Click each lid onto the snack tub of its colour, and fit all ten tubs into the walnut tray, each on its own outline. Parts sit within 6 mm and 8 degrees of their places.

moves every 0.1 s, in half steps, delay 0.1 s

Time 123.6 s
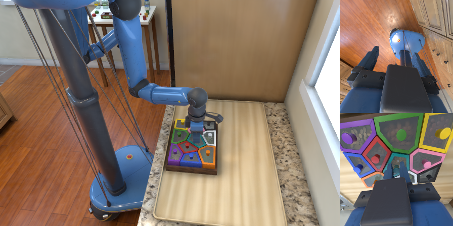C541 R525700435501600500507500600024e464663482 L440699601500600500562500421094e379660553

R509434493488500487540
R517418485483500478540
R523428479484500481527
R528450479488500487500
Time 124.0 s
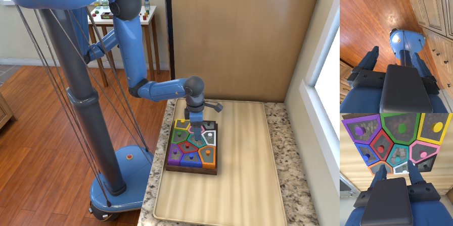C541 R528686433512599491507508599075e464663481 L440699601500600500562500421094e379660553

R519476486
R507492494499500497500
hold
R500500500
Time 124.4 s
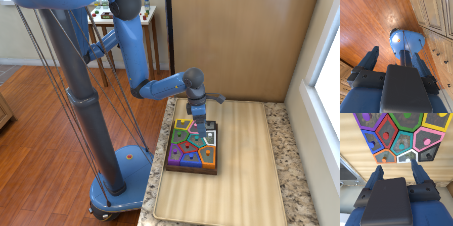C541 R531681430516598487508511599080e466663480 L440699601500600500562500421094e379660553

hold
hold
hold
hold
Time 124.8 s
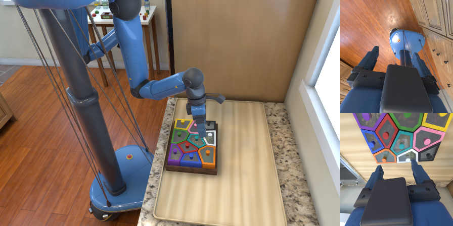C541 R531681430516598487508511599080e466663480 L440699601500600500562500421094e379660553

R500500500
hold
hold
hold
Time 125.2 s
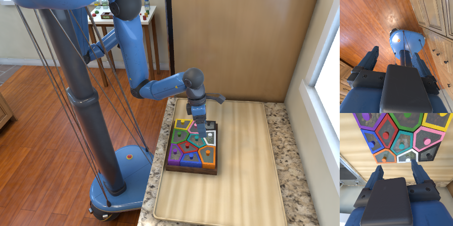C541 R531681430516598487508511599080e466663480 L440699601500600500562500421094e379660553

hold
hold
hold
hold
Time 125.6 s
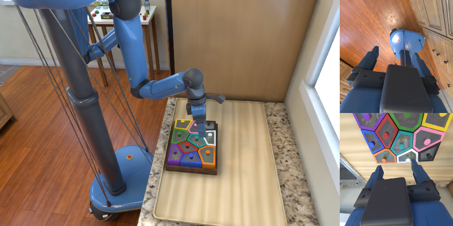C541 R531681430516598487508511599080e466663480 L440699601500600500562500421094e379660553

done
